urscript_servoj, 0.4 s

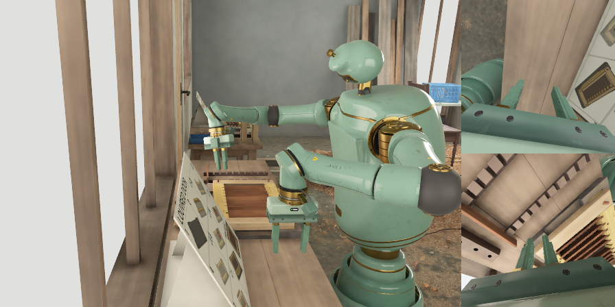R joints 85 51 -67 89 133 -119 14, 535 -283 82, -13 22 -97, -87 44 21, 18. L joints 93 81 -82 127 122 -108 -10, 399 362 84, 0 0 -100, 100 1 0, 56. Torso joints 229. Base. Camera 598 1220 553, -6 -96 -27, -100 6 2
servoj([1.4780, 0.8932, -1.1751, 1.5527, 2.3285, -2.0750, 0.2521]) # right
rq_move(213) # right
servoj([1.6262, 1.4202, -1.4396, 2.2099, 2.1343, -1.8902, -0.1686]) # left
rq_move(126) # left
set_torso([0.229])
set_base([0.000, 0.000, 0.0000])

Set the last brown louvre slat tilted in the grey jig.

servoj([1.4527, 0.8708, -1.0713, 1.3426, 2.1201, -2.1916, -0.3117]) # right
set_base([0.000, 0.000, 0.0002])
